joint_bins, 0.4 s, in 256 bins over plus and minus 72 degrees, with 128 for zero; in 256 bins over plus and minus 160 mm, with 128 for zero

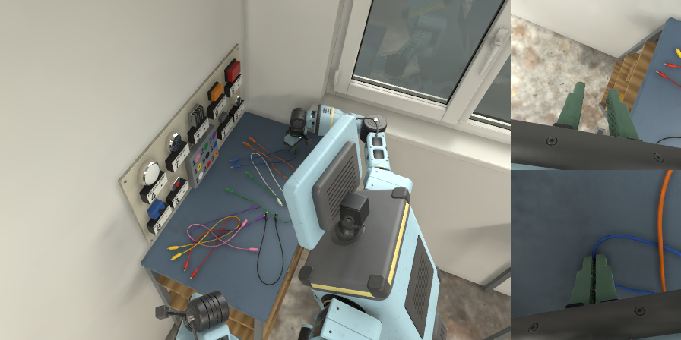R joints 122 80 -93 94 89 -86 -149, 475 -528 13, 1 0 -100, 29 96 0, 3. L joints 129 72 -50 114 90 -116 48, 450 416 293, 41 9 -91, 18 -98 -1, 28. Torso joints 311. Base. Camera 177 586 1279, 25 -57 -78, -91 -42 1

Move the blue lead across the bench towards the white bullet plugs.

134 128 135 129 129 115 129 0 128 128 128 128 128 128 128 65 128 128 128 128
